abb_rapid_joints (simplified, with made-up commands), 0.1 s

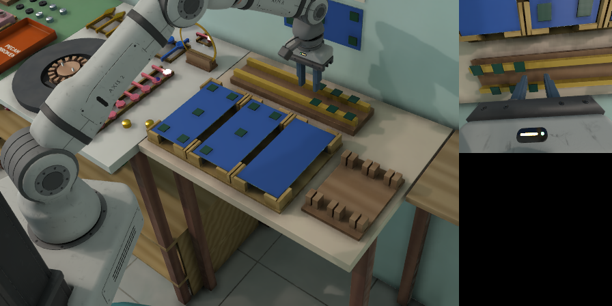R joints 39 56 68 0 57 -13, 585 -433 65, 0 0 -100, 45 89 0, 34. Torso joints 523. Base. Camera -527 -578 962, 67 23 -71, 22 -97 -11
MoveAbsJ [39.5,55.7,67.6,-0.1,56.9,-12.6], v10, fine, tool0;
g_MoveTo 33.8;
Set_torso [523.3];
Set_base [0.0,0.0,0.0];

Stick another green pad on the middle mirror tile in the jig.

MoveAbsJ [39.6,61.2,57.4,-0.1,61.2,-12.6], v500, fine, tool0;
